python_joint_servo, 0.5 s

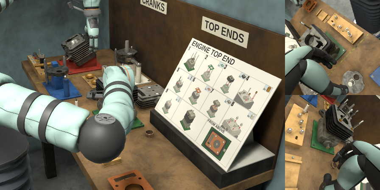R joints 62 65 -57 119 90 -60 26, 457 -120 931, 1 3 -100, 53 85 3, 18, tips 14 18 91, 14 61 91, 5 36 62. L joints 100 72 -88 85 -94 97 91, 517 304 1032, -2 44 -90, 2 90 44, 48, tips 13 -9 105, 20 -70 105, 5 -70 105. Torso joints 239. Base. Camera 71 -991 1477, 42 79 -44, 89 -46 2
right.servo_j([1.087, 1.136, -0.999, 2.077, 1.571, -1.047, 0.447])
right.gripper.move(0.018)
right.move_thumb(0.014, 0.018, 0.091)
right.move_index(0.014, 0.061, 0.091)
right.move_middle(0.005, 0.036, 0.062)
left.servo_j([1.749, 1.264, -1.536, 1.490, -1.635, 1.694, 1.591])
left.gripper.move(0.048)
left.move_thumb(0.013, -0.009, 0.105)
left.move_index(0.020, -0.070, 0.105)
left.move_middle(0.005, -0.070, 0.105)
torso.move(0.239)
base.move(0.000, 0.000, 0.000)

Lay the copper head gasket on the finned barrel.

right.servo_j([0.858, 1.270, -0.931, 1.916, 2.054, -1.035, -0.494])
left.servo_j([1.749, 1.263, -1.536, 1.489, -1.636, 1.694, 1.590])
left.move_thumb(0.012, -0.009, 0.105)
left.move_index(0.020, -0.069, 0.105)
left.move_middle(0.006, -0.070, 0.105)
